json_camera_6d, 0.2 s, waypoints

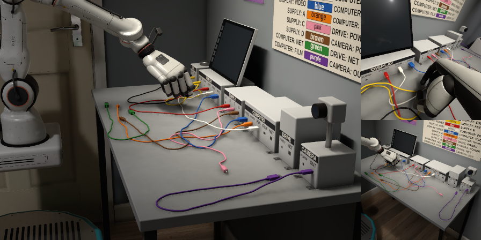R 1 -87 1856, 26 79 55, 73 22 -65, 7, tips 25 47 155, 25 89 157, 9 62 105, -14 57 94, -30 55 85. Base. Camera 1327, -1 -95 -31
{"arm": {"position": [0.001, -0.087, 1.856], "rotation": [0.638, -0.569, 0.519, 0.726, 0.220, -0.651], "gripper": 0.007, "thumb": [0.025, 0.047, 0.155], "index": [0.025, 0.089, 0.157], "middle": [0.009, 0.062, 0.105], "ring": [-0.014, 0.057, 0.094], "little": [-0.030, 0.055, 0.085]}, "base": [0.000, 0.000, 0.000]}

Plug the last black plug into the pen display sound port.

{"arm": {"position": [0.001, -0.099, 1.853], "rotation": [0.638, -0.567, 0.521, 0.728, 0.222, -0.649], "gripper": 0.006, "thumb": [0.025, 0.046, 0.155], "index": [0.026, 0.087, 0.157], "middle": [0.009, 0.062, 0.105], "ring": [-0.014, 0.057, 0.094], "little": [-0.030, 0.055, 0.085]}, "base": [0.000, 0.000, 0.000]}
